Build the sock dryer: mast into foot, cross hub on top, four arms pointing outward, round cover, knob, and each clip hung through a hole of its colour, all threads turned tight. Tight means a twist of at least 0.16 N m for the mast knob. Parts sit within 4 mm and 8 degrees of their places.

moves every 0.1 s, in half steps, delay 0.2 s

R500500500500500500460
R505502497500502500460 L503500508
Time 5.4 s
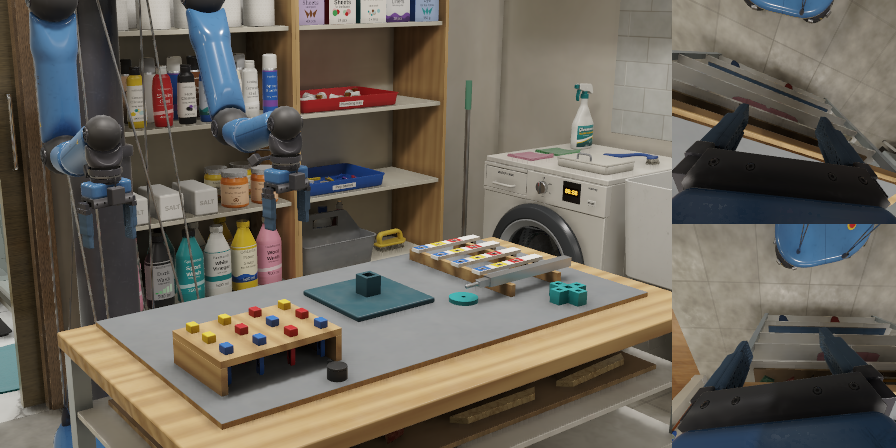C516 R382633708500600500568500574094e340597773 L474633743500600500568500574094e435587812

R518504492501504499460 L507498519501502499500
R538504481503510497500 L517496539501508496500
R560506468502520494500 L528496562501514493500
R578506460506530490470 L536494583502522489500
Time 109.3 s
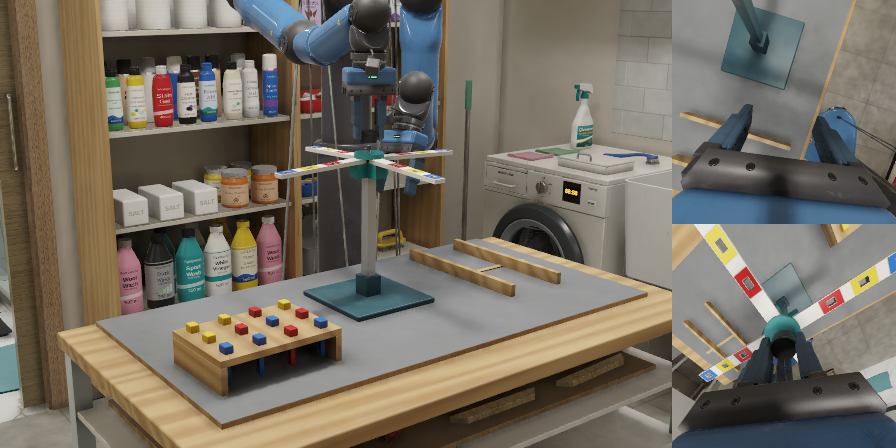C516 R518572675499600500403499478033e485531745 L533609720478592468432509573084e554594808

hold
R501502501
R501506501
R501510501
R501512501
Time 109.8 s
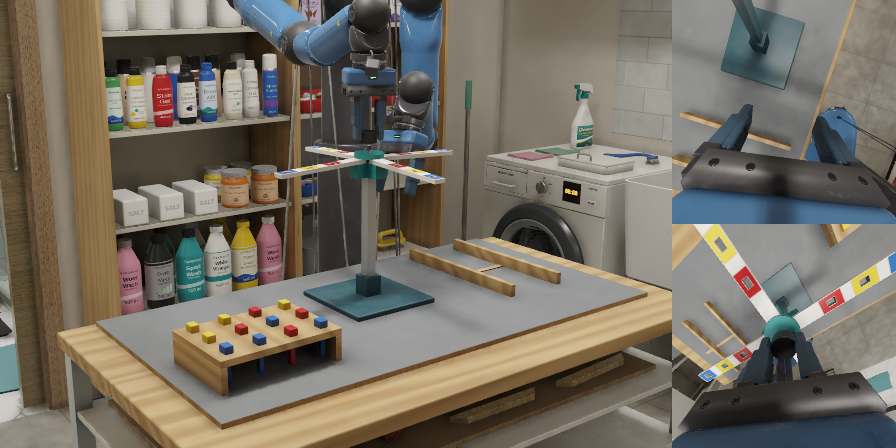C516 R518572675499600500403499478033e485531745 L533609720478592468432509573084e554594808

R500510500
R499508501
R499504501
hold
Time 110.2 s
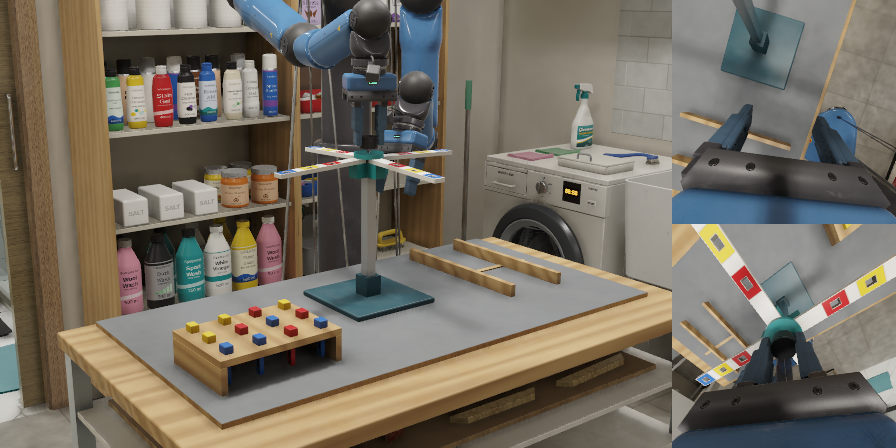C516 R518575675499600500403499478033e485532745 L533609720478592468432509573084e554594808

hold
R500502500
R500506500
hold
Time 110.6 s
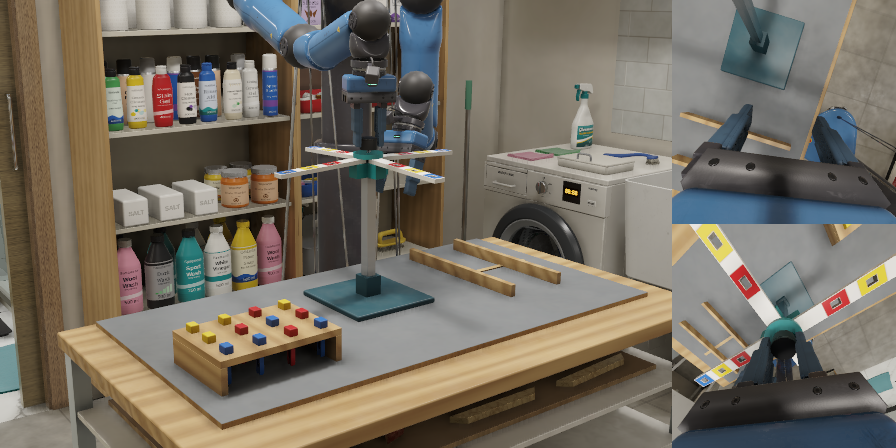C516 R518575675499600500403499478033e485533746 L533609720478592468432509573084e554594808

hold
R500502500500546500500
R500502500500592500500
R500502500500608500500
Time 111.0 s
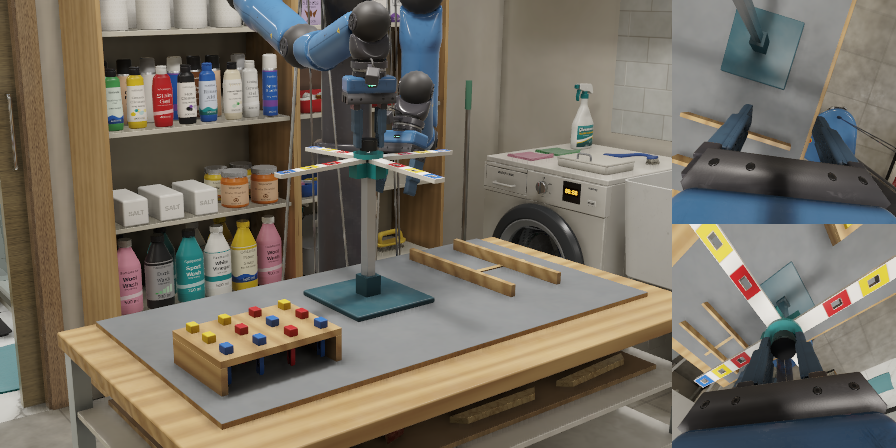C516 R518576675499600500402499482033e484533746 L533609720478592468432509573084e554594808

R500502500500610500500
R500502500500612500500
R499502501499612501500
R499502501499612501500
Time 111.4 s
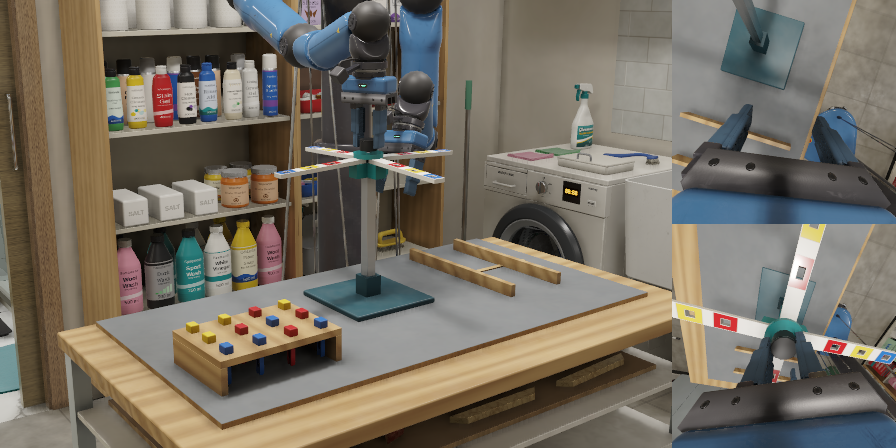C516 R518576675500600500419500558033e484532745 L533609720478592468432509573084e554594808

R500502500500612500500
R500502500500612500500
R499502501500612500500
R499502501500610500500
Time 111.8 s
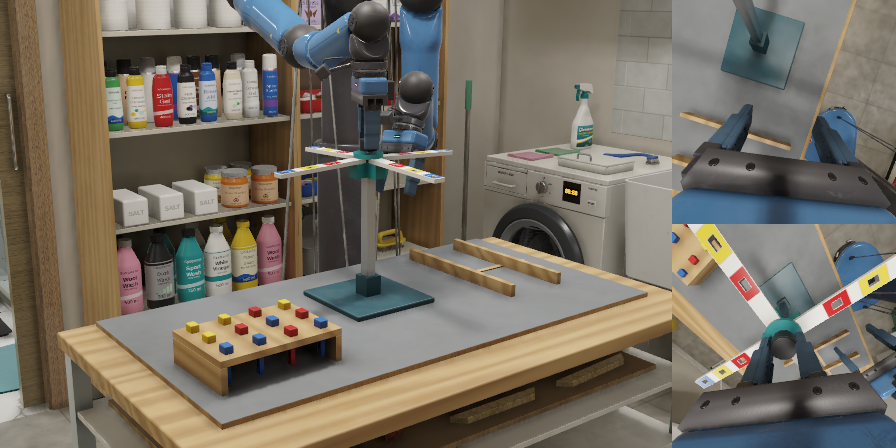C516 R518576675500600500489500599033e484533746 L533609720478592468432509573084e554594808

R497502500501610501500
R500502500501610501500
R500502500499610501500
R499502501499610501500
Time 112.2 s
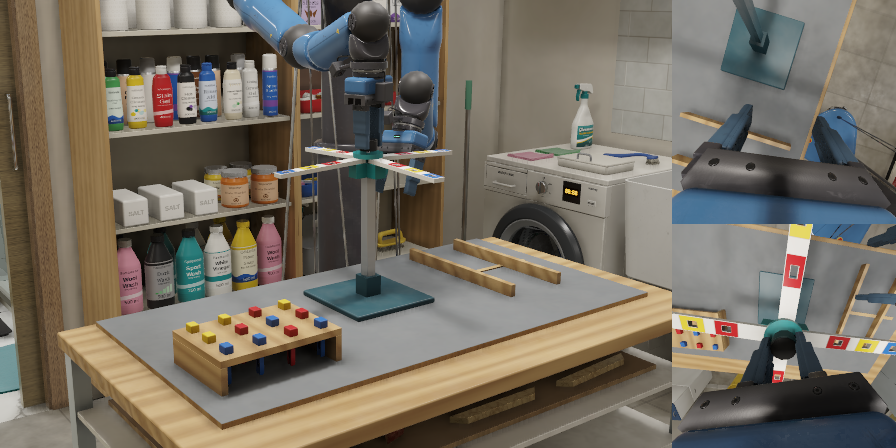C516 R518576675500600500567500574033e484533745 L533609720478592468432509573084e554594808

R497502500500610500500
R497502500500610500500
R500502500500610503500
R500502500500610503500
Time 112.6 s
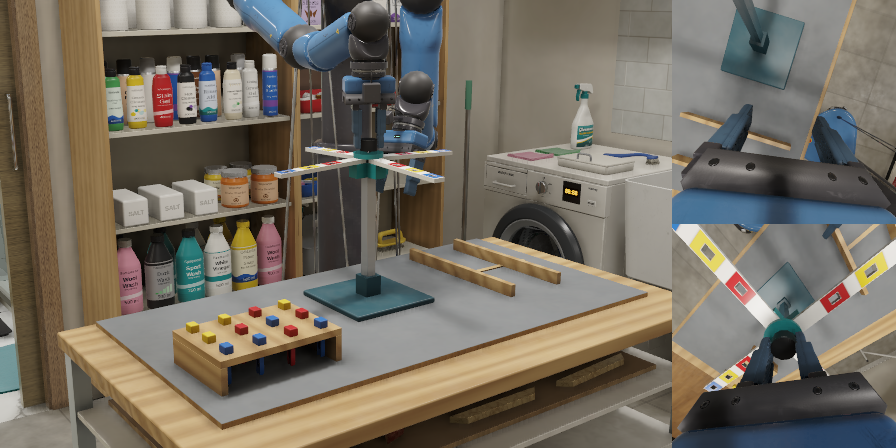C516 R518576675500600500600500501033e484533746 L533609720478592468432509573084e554594808

R499502501500610503500
R499500501501610501500
R499500501501610501500
R499500501501610501500
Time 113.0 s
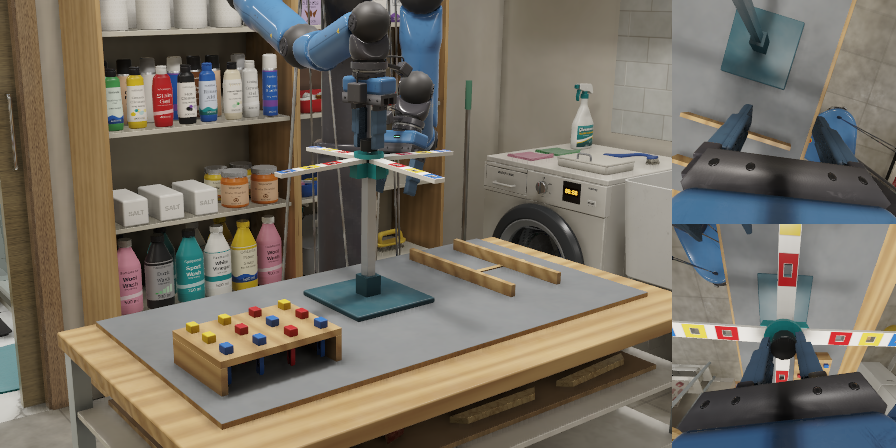C516 R518576675500600500568500426033e484533745 L533609720478592468432509573084e554594808

R497500503500610503500
R497500503500610503500
R500500503500610500500
R500500500500612500500
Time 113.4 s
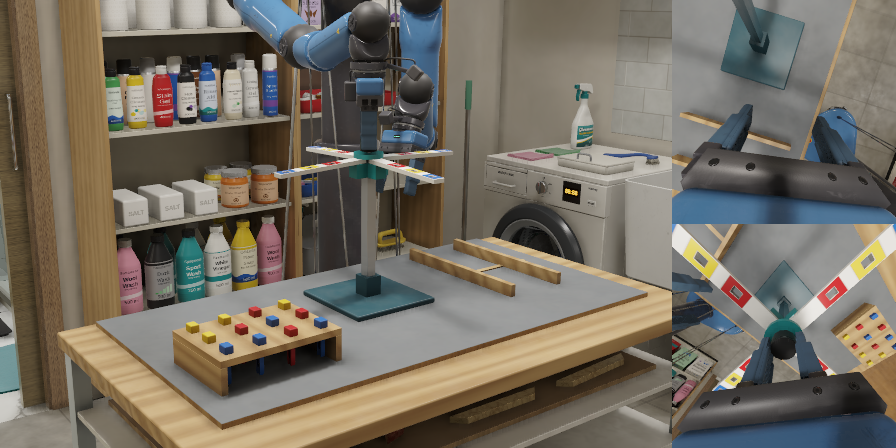C516 R518576675500600500502500400033e484533746 L533609720478592468432509573084e554594808

R500500500500604500500
R500500500500564500500
R500500500500522500500
hold
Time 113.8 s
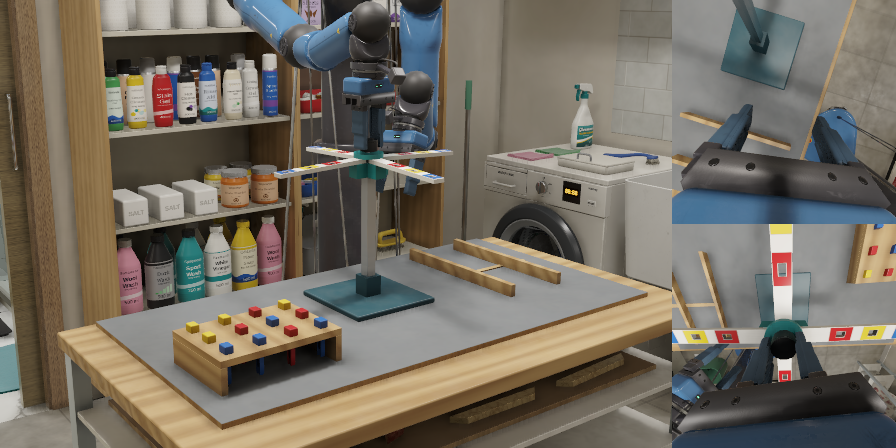C516 R518576675500600500424500435033e484533746 L533609720478592468432509573084e554594808

hold
R499500501500500500513
hold
R500500500
hold
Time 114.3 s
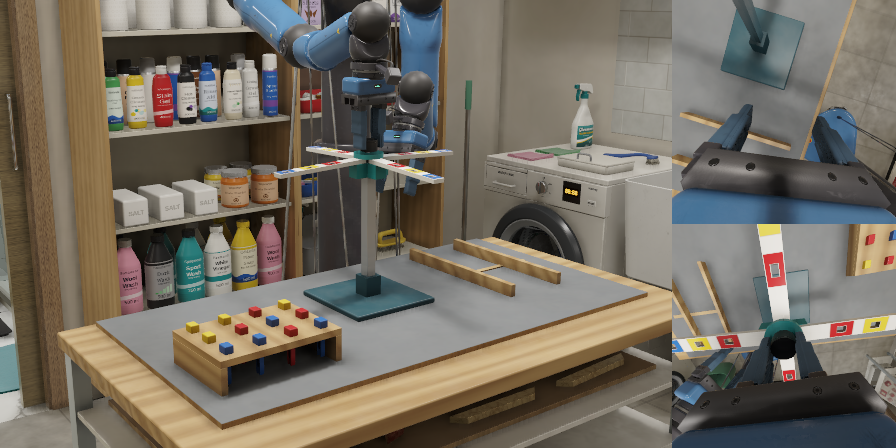C516 R518576675500600500422500438033e484533746 L533609720478592468432509573084e554594808

hold
hold
R500500500500474500500
R500500500500430500500
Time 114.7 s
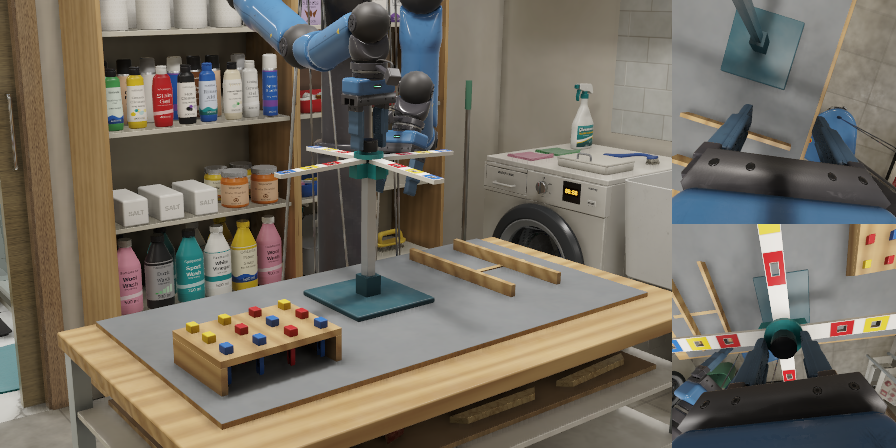C516 R518576675500600500422500438046e484533745 L533609720478592468432509573084e554594808

R500498500500402500500
R500498500500392500500
R500498503500390500500
R500500503500390500500
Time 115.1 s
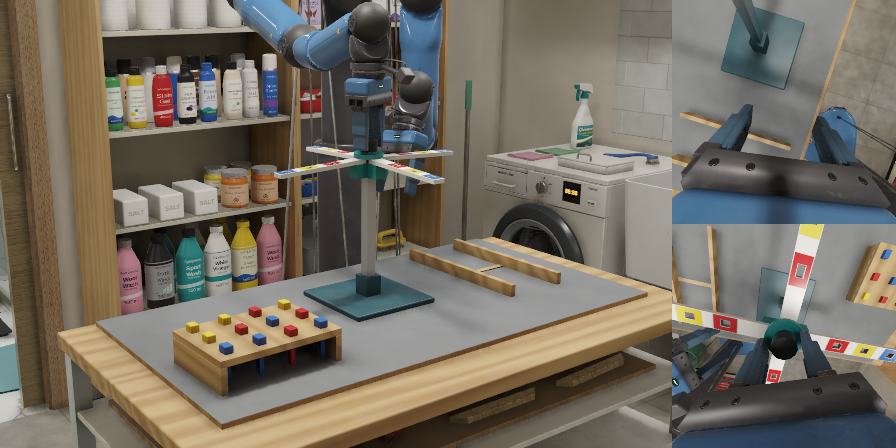C516 R518576675500600500456500410046e484533745 L533609720478592468432509573084e554594808

R500500500500390500500
R500500500500390500500
R500500500501390501500
R500500500501390501500
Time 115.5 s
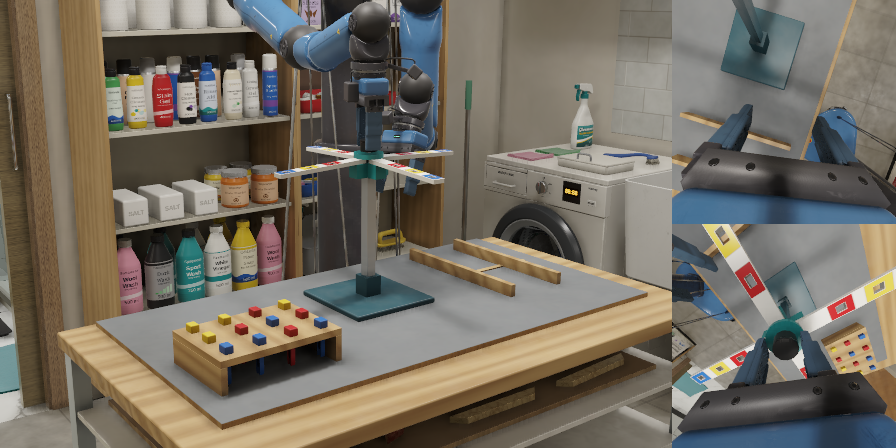C516 R518576675500600500537500407046e484533746 L533609720478592468432509573084e554594808

R500498500501390499500
R499498501501390499500
R499500501500390500500
R500500500500390500500
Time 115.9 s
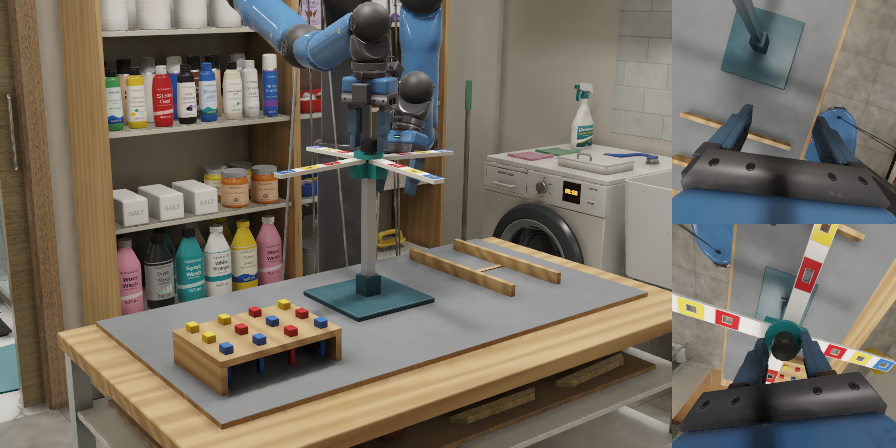C516 R518576675500600500594500465046e484533746 L533609720478592468432509573084e554594808

R500500500500390500500
R500498500500390500500
R499500501501390501500
R500500500501390501500
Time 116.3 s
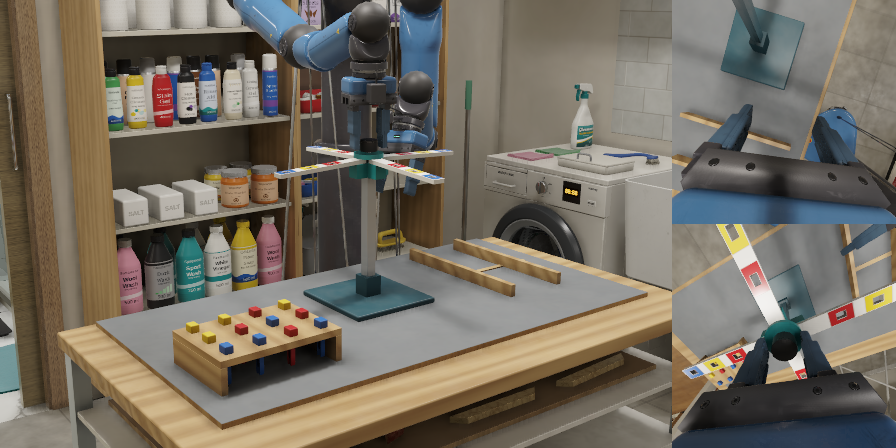C516 R518576675500600500589500546046e484533746 L533609720478592468432509573084e554594808

R501500501500390500500
R501498501500390500500
R499498501500390500500
R500498500501390499500
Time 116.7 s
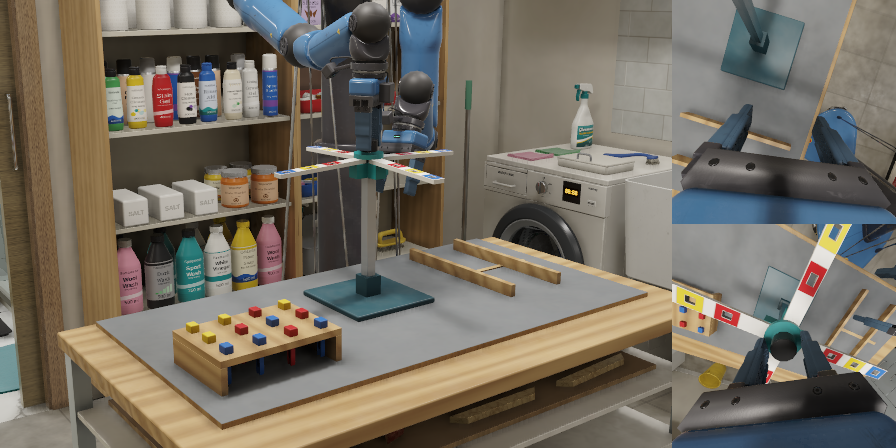C516 R518576675499600500525500597046e485533746 L533609720478592468432509573084e554594808

R500500500501390499500
R500500500500390500500
R500500500500390500500
R500500500500390500500
